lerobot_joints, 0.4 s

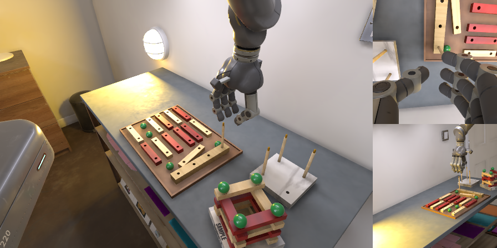R joints -9 43 22 94 -26 53 -94, 582 284 174, -4 11 -99, -41 91 12, 18, tips 0 -22 176, 30 19 178, 0 19 178, -30 19 178. Torso joints 847. Base. Camera 366 -195 531, 12 79 -60, 98 -20 -6
{"j1.pos": -9.3, "j2.pos": 43.4, "j3.pos": 22.2, "j4.pos": 93.7, "j5.pos": -25.8, "j6.pos": 52.9, "j7.pos": -94.1, "grip.pos": 12, "thumb_x.pos": 0.0, "thumb_y.pos": -21.8, "thumb_z.pos": 175.6, "index_x.pos": 30.3, "index_y.pos": 19.2, "index_z.pos": 177.9, "middle_x.pos": 0.0, "middle_y.pos": 19.2, "middle_z.pos": 177.8, "ring_x.pos": -30.3, "ring_y.pos": 19.2, "ring_z.pos": 177.9, "t1.pos": 847.5, "forward.pos": 0.0, "left.pos": 0.0, "turn_left.pos": 0.0}

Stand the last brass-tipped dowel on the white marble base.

{"j1.pos": -11.7, "j2.pos": 42.7, "j3.pos": 22.2, "j4.pos": 95.5, "j5.pos": -25.7, "j6.pos": 51.2, "j7.pos": -90.6, "grip.pos": 12, "thumb_x.pos": 0.0, "thumb_y.pos": -22.0, "thumb_z.pos": 175.5, "index_x.pos": 30.3, "index_y.pos": 18.8, "index_z.pos": 178.1, "middle_x.pos": 0.0, "middle_y.pos": 19.1, "middle_z.pos": 177.9, "ring_x.pos": -30.3, "ring_y.pos": 18.8, "ring_z.pos": 178.1, "t1.pos": 847.5, "forward.pos": 0.0, "left.pos": 0.0, "turn_left.pos": 0.0}
